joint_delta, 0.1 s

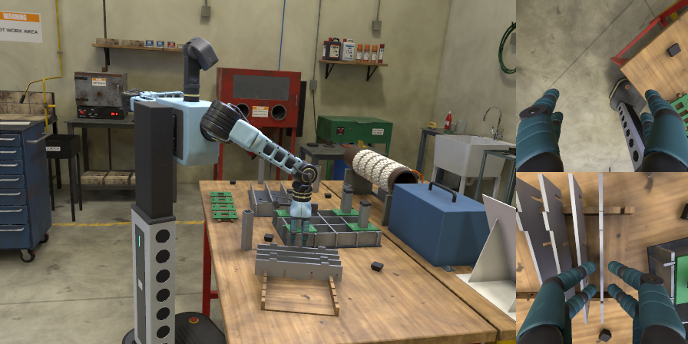R joints 65 132 -97 118 93 -59 -68, 167 -558 92, 0 0 -100, 61 79 0, 15, tips 18 -15 131, 19 16 131, -19 16 131, -19 -15 131. L joints 81 118 -75 119 -83 95 -64, 271 508 233, 0 0 -100, 41 -91 0, 112, tips 19 66 131, 19 -66 131, -19 -66 131, -19 66 131. Torso joints 774. Base. Camera -640 -1457 619, 56 79 -25, 82 -56 6

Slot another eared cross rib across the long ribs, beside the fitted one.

R510474458484475529513495t500504500i500496500m500495500r500504500 L500500498501499498500500 T501 B500500500
